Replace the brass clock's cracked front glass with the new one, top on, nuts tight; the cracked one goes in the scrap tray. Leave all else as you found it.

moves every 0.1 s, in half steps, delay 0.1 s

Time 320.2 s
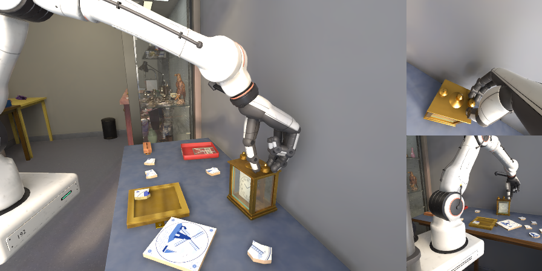C517 R540559379500600499595500532026t521543677i534590679m509590678r486558592l469556583e413462367

R498498501504446501500r500499502l501500501
R499498498504440501500
R499498498504438501500
R499498498503438501500
R497498499503444501500
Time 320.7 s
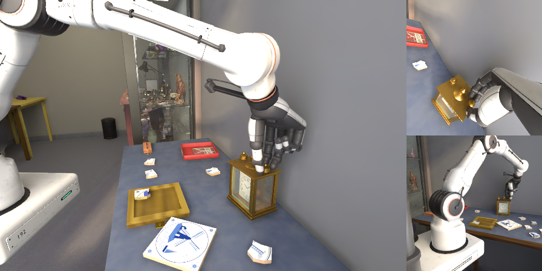C517 R541559378500600499568500574026t521543677i534590679m509590678r486557594l470556584e421469362

R497500499503454501500
R497500499503464501500
R496500499503476501500
hold
hold
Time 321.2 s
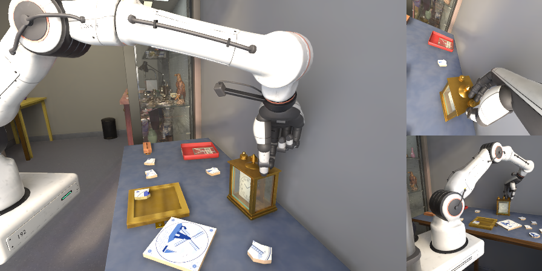C517 R541559378500600500539500592026t521543677i534590679m509590678r486557594l470556584e431480359

R498498501
hold
hold
Rt500503500i500495500m500496500
R497498499500502500500t500506500i500493500m500494500
Ri500493500m500494500
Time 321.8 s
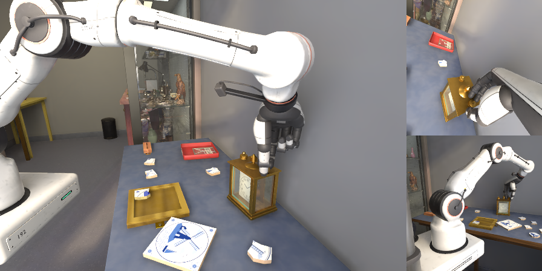C517 R541559378500600500539500592022t521544677i534588679m509588678r486557594l470556584e431480359

Rt500505500i500493499m500499499
R497498499500502500500t500500499i500492499
R497498499500504500500t500504499i499497499m499496499
R497498499500514500500t501508497i498497498m499493498r500501497l500500498
R497498499500526500500t501509498r500500496l501500496
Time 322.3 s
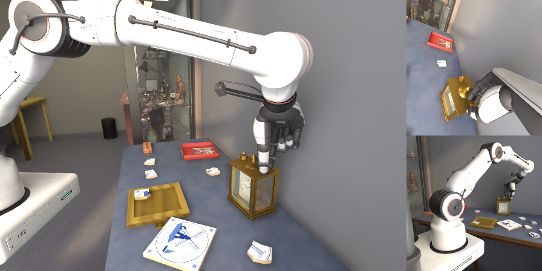C517 R541559379499600501542500591015t521547677i534581679m509585678r486557594l470556584e430479359

R497498499499540498500t501508498i499497499m500495498r500500496l501501496
R499496498497552499500t501508498i499495499r500500496l501501496
R498496501497560499500t500509498m500494498r500500496l501501496
R498498501499562498500t500510497i499494498r500501496
R497496499499560498500r500501496l500501497
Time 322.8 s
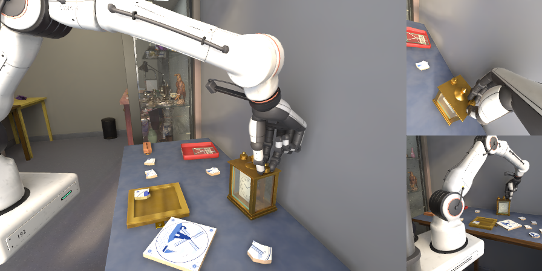C517 R541559379499600500574501568014t522548676i534582678m509585678r486557587l470557579e421469362

R497498499497556499500r500501496l500501497
R497498499497550499500r500501496l500501497
R497498499497544499500
R497498499497542499500r499501497l500501498
R497498499497542499500
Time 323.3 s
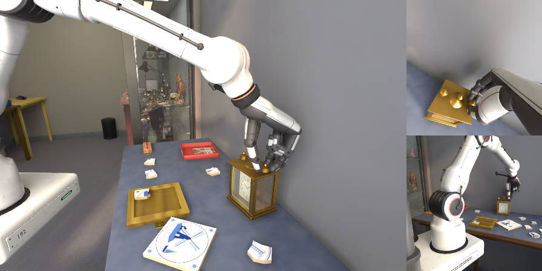C517 R541559379500600501598500519013t522549676i534582678m509585679r486558582l469558574e411461368

R497498499498544501500r499502498
R497498499498542501500
R497498499498544501500
R497498499498546501500
R499498498497546499500
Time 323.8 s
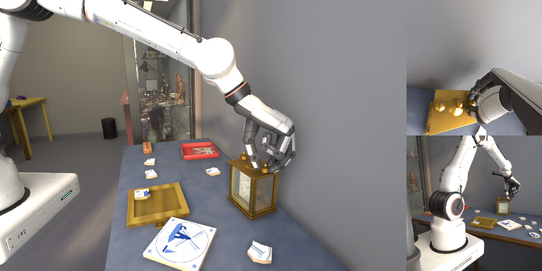C517 R540559379500600501598500482013t522549676i534582678m509585679r485560580l469559573e410461372

R499496498497538499500
R499496498498526501500
R499498498498512501500
hold
R497496497t499509498i499496499r500501499
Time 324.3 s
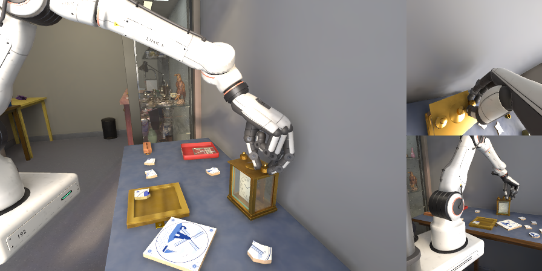C517 R541559379500600501589500454013t521548676i534581678m509584679r485560580l469559573e411462375

Rt499510497
Rt500506498i499497499m500496498r500501500
R497496499500498500500t500501500i500499500m500499500r500499500
R497496499500492500500t500499500i500501500m500501500
R497496497500482500500t500499500i500502500m500501500
R497496497500472500500t500498500m500502500
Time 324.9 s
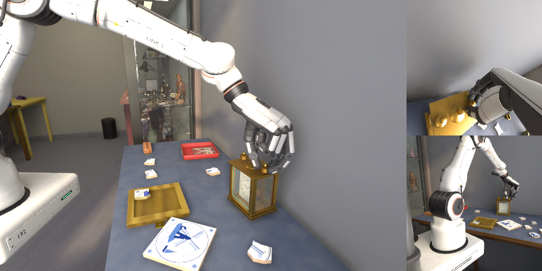C517 R541559379500600500590500457016t521547677i534582679m509585679r486560580l469559573e411462375

R497496499503460501500t500498500i500502500m500503500
R497498499503454501500t500496500i500507500m500505500r500499502l500499502
R497498497502454499500t500497500m500504499r500499505l501496504
R497498497501456497500i500504500m500502499r500499505l501497507
R499496498502456499500r500499510l501499504
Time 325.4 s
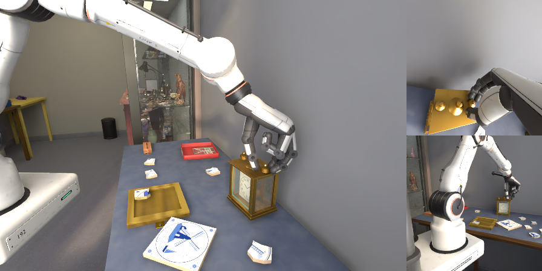C517 R540559379499600499600501496026t521543677i534590678m509591678r486558583l469556576e410461370

R499498498502456499500m500499500l501500503
R497498499504456499500r500499506l501500502
R497498499504456499500r500500503l500500502
R499498498504452501500r500500502l500500502
R500498500503444501500l500500502
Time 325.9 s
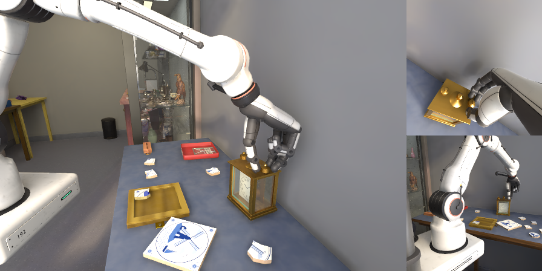C517 R540559379500600499595500533026t521543677i534590678m509590678r486557592l470556581e413462367

R499498498502440499500l501500502
R497498499504436501500l501500502
R497498499504440501500l501500502
R498500501503446501500
R497500499503456501500
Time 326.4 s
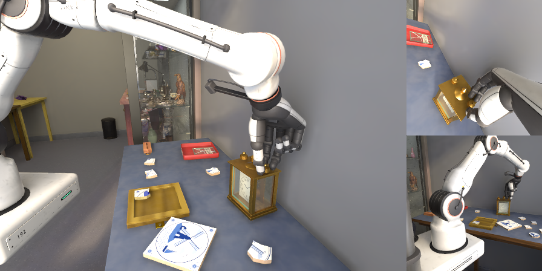C517 R541559379501600499558500581026t521543677i534590678m509590678r486557594l470556584e426474361

R497500499503466501500
R497500499503478501500
hold
R498498501501498502500
R498498501i499500500
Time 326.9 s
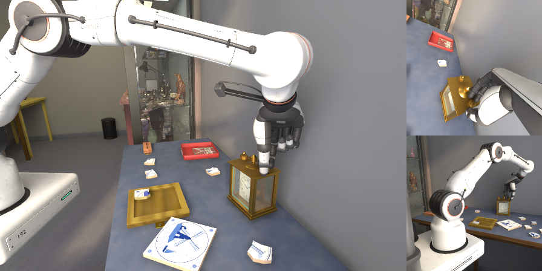C517 R541559378500600500539500592026t521543677i534590678m509590678r486557594l470556584e431480359

hold
Rt500501500i500498500m500499500
Rt500505500i500494500m500495500
R497498499500502500500i500494500m500495500
Rt500505500i500493500m500494500
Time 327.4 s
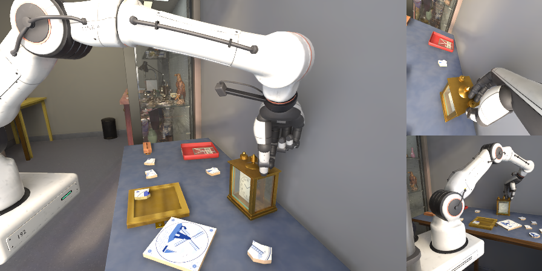C517 R541559379500600500539500592021t521545677i534586679m509587678r486557594l470556584e431480359

R497498499500502500500t500499500i500493500m500494500
R498498501t500501499i500498499m500499499
R498498501500502500500t500505498i499498498m500499498r500500499
R497498499500510500500t501511497i499498498m500498498r500500496l500500497
R497496499500520500500t501512497i499496498m500496498l501500496
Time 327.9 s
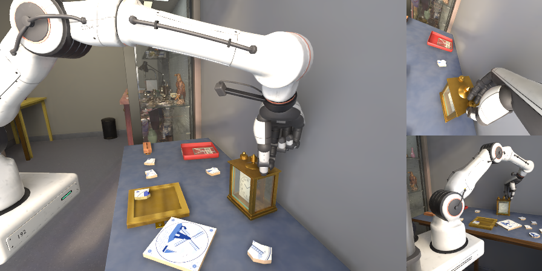C517 R541559379499600500542500591016t521546676i534582678m509584677r486557593l470556584e430479359

R497496499499534498500i499495499r500500496l501501496
R498496501499548498500r500500496l501501496
R496496501499556498500r500500496
R498498501499562498500r500501496l500501497
R498496501499562498500r500501496l500501497
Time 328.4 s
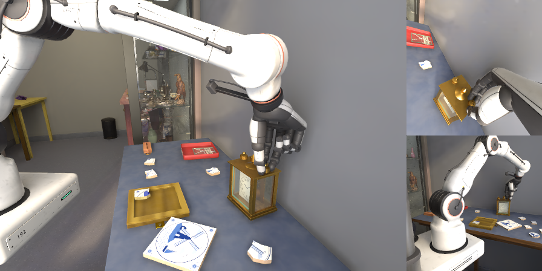C517 R541559379499600501570500571014t521548676i534582678m509584677r486557587l470557578e422470362

R497498499497558499500
R496498499497554499500t502510498r499501496l500501497
R496498501497548499500
R497498499496542499500
R497498499496540499500t502509498m499494498r500502498l500501498
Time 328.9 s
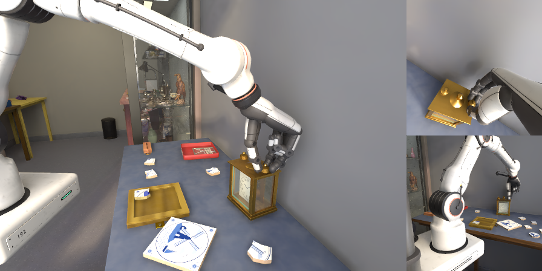C517 R540559379499600501598500521014t521548676i534582678m509585678r486558581l469559574e411461368

R497498499497542499500
R498498501498544501500
R497498499498544501500
R497498499496544501500
R497498499496546501500
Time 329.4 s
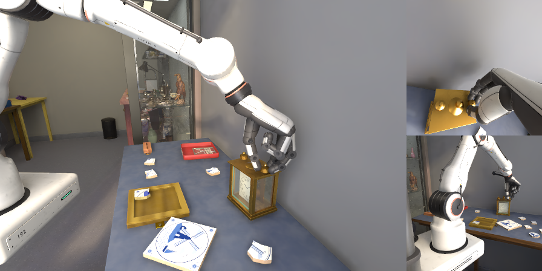C517 R540559379500600502598500481014t521548677i534583678m509584678r486560580l469560572e410461372

R497498499497540499500
R497498499497532499500
R497498499496518501500
hold
Rt501507498m500496498r499501499
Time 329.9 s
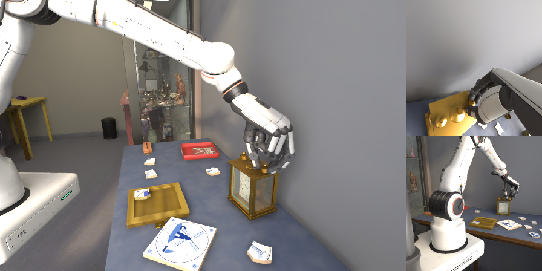C517 R541559379500600500589500455014t521548677i534582678m508584678r486560580l469560572e411462375

R497498497500500500500t501506498i499495498r499501500
hold
Rt501505499i499496499m500497499
R497496499500498500500t500502500i500499500m500499500
R497496499500496500500t500500501i500501500m500501500
R497496499500488500500t500499500i500501500m500501500
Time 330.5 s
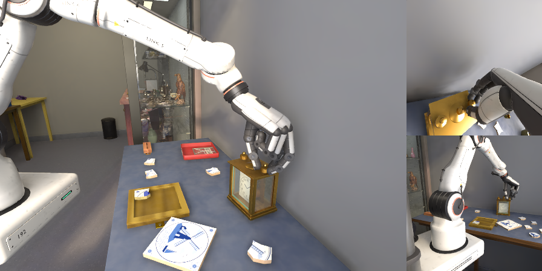C517 R541559379500600500589500455016t521547677i534583679m509585678r485561580l469560572e411462375

R497496499500476500500t500498500i500502500m500502500
R497496497502464499500t500498499i500502500m500502500
R497498499502456499500t500496500i500505500m500505500r500499501l500499501
R497496499502454499500t500497500i500505500m500505500r500499502l501498505
R497498499502456499500m500502500r500497509l500498504
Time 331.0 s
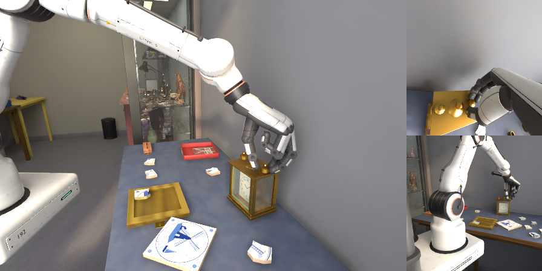C517 R540559379500600499599500484023t521544677i534588679m509589678r485560580l468559573e410461372

R499498496502456499500r500498506l501498508
R499498496502456499500l501499505
R497496499502456499500r500500503l501500504
R497496499504456501500l501500502
R499498498504454501500r500500503l500500502
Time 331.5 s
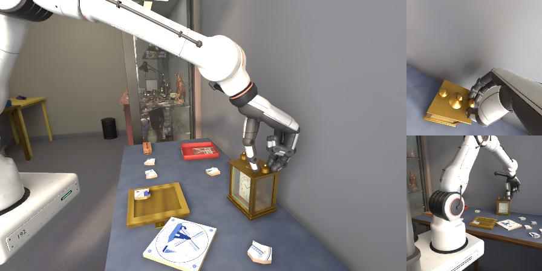C517 R540559379500600499596501529026t521543677i534590679m509590678r486558589l469557581e412462367

R499498498504448499500r500500503l500500502
R500496500502444499500r500500503l500500502
R497498499503440501500r500500503
R497500499503438501500l501499501
R499500498504444501500
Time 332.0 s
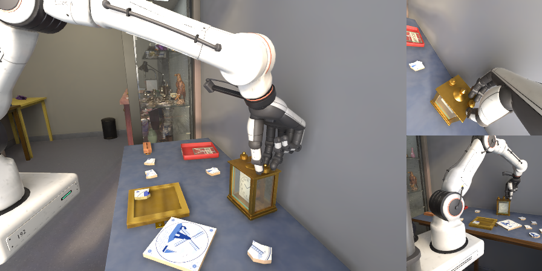C517 R541559378500600499571501570026t521543677i534590679m509590678r486557593l469556584e419468363

R499500498503450501500
R497500499503460501500
R496500501503472503500
hold
R497500499501496502500
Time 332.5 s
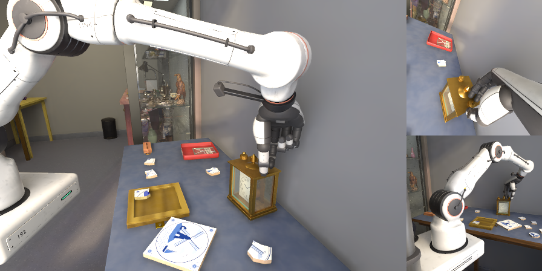C517 R541559379500600500540500592026t521543677i534590679m509590678r486557593l470556584e430479359

hold
Ri500500499
hold
Rt500501500i500498500m500499500
R498498501500502500500t500506500i500496500m500495500
Rm500495500
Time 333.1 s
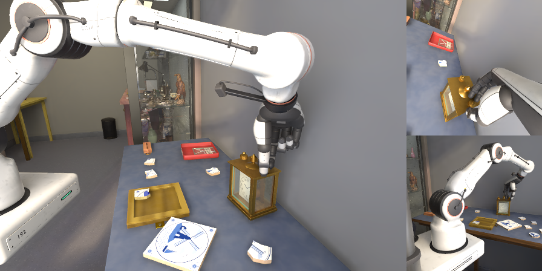C517 R541559378500600500540500592023t521544677i534588678m509589678r486557593l470556584e431480359

Rt500506500i500495500m500495500
R497496499500502500500t500500499i500495500m500495499
Rt500500499i500495500m500495500
R498498501i500495500m500499500
R497498499499510498500t501506499i499499499m500499499
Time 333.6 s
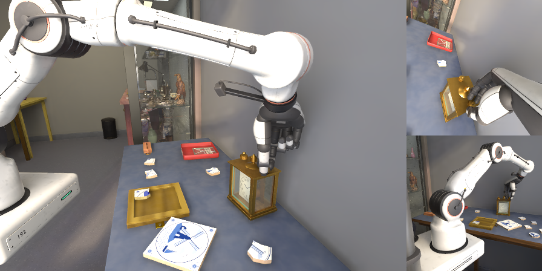C517 R541559379499600500541500591016t521545677i534582678m509583679r486557593l470556584e431480359

R497498499499522498500t501510498i499499499m500498498r500500497l501500498
R497498499500534500500t501514497i499498499m500496498r500500496l501501496
R498498501500546500500t501512497i499496499m500495498r500500496
R498496501499556498500t501511497r500500496l501501496
R496496501497562499500r500501496l501501497
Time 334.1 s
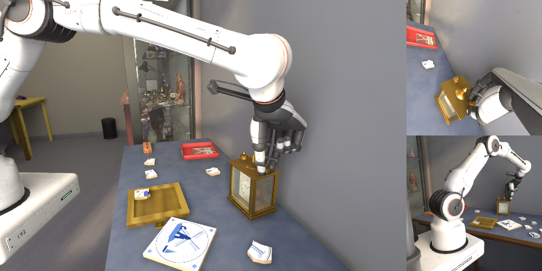C517 R541559378499600501566500575014t521548677i534583678m509584678r486557589l470557581e424473361

R498496501497562499500r500501496l500501497
R498498501497558499500r500501496l500501497
R497498499497554499500
R497498499497548499500r500501496l500501497
R497498499497544499500
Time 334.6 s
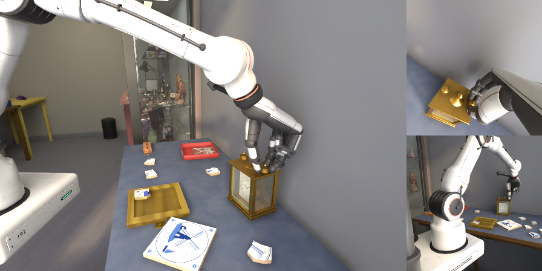C517 R540559379499600501596501529014t521548676i534583678m509584678r486558584l470558576e413463366

R496498499497542499500t501510497r500501497l500501497
R496498499497542499500r499502498
R498498501497542499500
R497498499496542501500
R497498499496544501500
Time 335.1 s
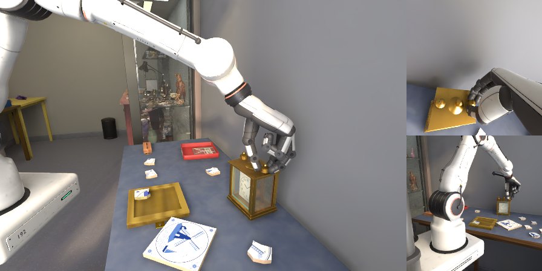C517 R540559379500600501599500489014t521549676i534583678m509585678r486560580l469559573e409460370

R497498499498548501500
R497498499498542501500
R497498499498530501500t501509498i499495498m499493497r500501499
R497496497498516501500
hold
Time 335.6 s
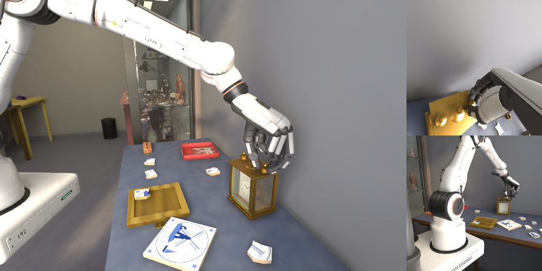C517 R540559379500600501589500455014t521549677i534583678m508584678r486561580l469559572e411462375

R497498497498502501500
Rt501508498m500495498
Rt501509497m500494497
Rt500507498i499496499m500495498
R497496499500498500500t500503499i500498499m500498499
R497496499500496500500t500499500i500501500m500501500
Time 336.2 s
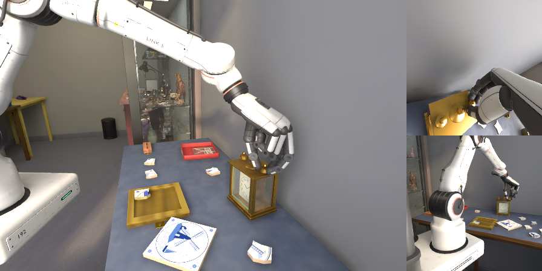C517 R540559379500600500589500454014t521548676i534583678m508584678r486561580l469559572e411462375

R497494499500486500500t500499500i500501500m500501500
R497494499500476500500t500498500i500502500m500502500
R497496497500464500500t500498500i500502500m500502500
R497498499502454499500t500496500i500505500m500504500r500499501l500499501
R499498498502454499500m500504500r500496504l501497504
